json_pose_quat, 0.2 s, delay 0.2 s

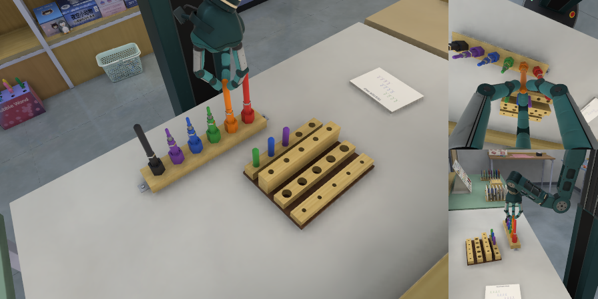R 324 -151 171, 0 -1 -100, 25 97 -1, 13, tips 0 -15 152, 13 7 151, -13 7 152. Camera 746 -411 546, -56 31 -77, 59 80 -11
{"arm": {"position": [0.324, -0.151, 0.171], "rotation": [0.001, 0.125, 0.992, -0.004], "gripper": 0.013, "thumb": [0.000, -0.015, 0.152], "index": [0.013, 0.007, 0.151], "middle": [-0.013, 0.007, 0.152]}}

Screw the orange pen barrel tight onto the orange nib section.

{"arm": {"position": [0.324, -0.150, 0.170], "rotation": [0.000, -0.175, 0.985, 0.001], "gripper": 0.017, "thumb": [0.000, -0.017, 0.152], "index": [0.014, 0.008, 0.151], "middle": [-0.014, 0.008, 0.151]}}
